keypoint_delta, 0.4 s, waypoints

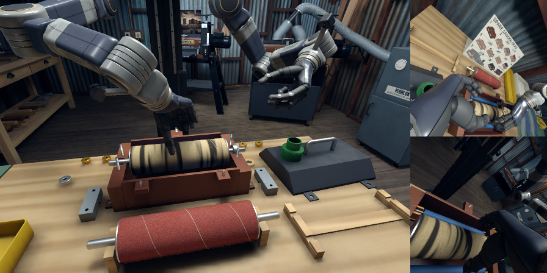R -70 264 476, 22 97 3, 16 -7 98, 91, tips 15 -6 125, 21 100 126, 4 99 126, -12 100 121, -28 98 106. L 156 155 517, -96 21 -18, -26 -48 84, 46, tips 15 -16 124, 24 -77 126, 6 -77 126, -10 -40 66, -22 -39 59. Base. Camera 397, 0 48 88, 100 0 0

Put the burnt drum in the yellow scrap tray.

R519485505390506535542506449t500498500i500501500m500502500r500502500l499504498 L499500500t500500500i500500500r500500500l500500500 B500500500
